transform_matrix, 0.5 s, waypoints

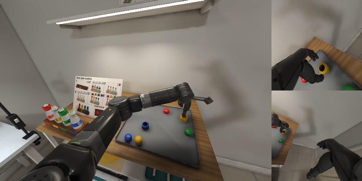R 448 -159 408, 0 0 -100, 100 0 0, 96, tips 15 -12 123, 21 106 124, 4 106 125, -13 107 122, -28 104 102. L 667 143 71, 1 0 -100, -100 -7 -1, 58, tips 15 -10 124, 24 -83 125, 6 -83 125, -10 -40 66, -22 -39 59. Base. Camera 125 59 511, 65 58 -49, 63 -77 -7
right matrix: 0.002 1.000 0.001 0.448 1.000 -0.002 0.000 -0.159 0.000 0.001 -1.000 0.408; gripper: 0.096; thumb: 0.015 -0.012 0.123; index: 0.021 0.106 0.124; middle: 0.004 0.106 0.125; ring: -0.013 0.107 0.122; little: -0.028 0.104 0.102
left matrix: 0.075 -0.997 0.006 0.667 -0.997 -0.075 -0.001 0.143 0.002 -0.006 -1.000 0.071; gripper: 0.058; thumb: 0.015 -0.010 0.124; index: 0.024 -0.083 0.125; middle: 0.006 -0.083 0.125; ring: -0.010 -0.040 0.066; little: -0.022 -0.039 0.059
base: 0.000 0.000 0.000

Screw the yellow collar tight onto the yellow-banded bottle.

right matrix: 0.002 1.000 0.000 0.448 1.000 -0.002 -0.001 -0.159 -0.001 0.000 -1.000 0.407
left matrix: 0.074 -0.997 0.001 0.666 -0.997 -0.074 0.001 0.143 -0.001 -0.001 -1.000 0.029; gripper: 0.059; thumb: 0.015 -0.010 0.125; middle: 0.006 -0.084 0.125; little: -0.021 -0.039 0.059
